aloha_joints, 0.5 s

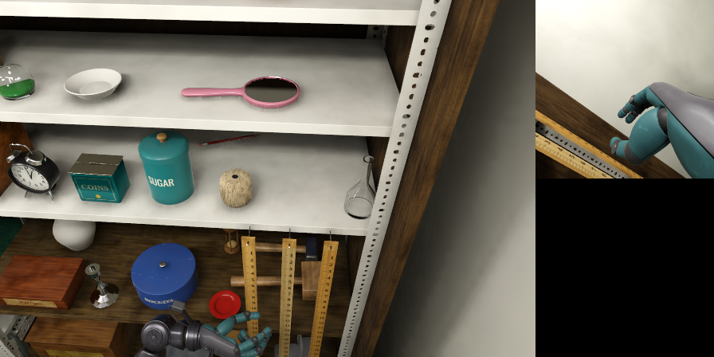R joints 68 132 31 105 74 -43, 48 -533 280, -17 -99 1, -99 17 -1, 33, tips 15 24 122, 24 71 123, 6 72 123, -9 31 79, -19 32 71. Torso joints 394. Camera -321 -241 1129, 57 -49 -66, -65 -76 0
[1.187, 2.299, 0.031, 1.825, 1.291, -0.755, 0.35, 0.015, 0.024, 0.122, 0.024, 0.071, 0.123, 0.006, 0.072, 0.123, -0.009, 0.031, 0.079, -0.019, 0.032, 0.071, 0.394]

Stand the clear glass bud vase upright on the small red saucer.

[1.187, 2.299, 0.032, 1.825, 1.291, -0.756, 0.35, 0.015, 0.024, 0.122, 0.024, 0.071, 0.123, 0.006, 0.072, 0.123, -0.009, 0.031, 0.079, -0.018, 0.032, 0.071, 0.444]
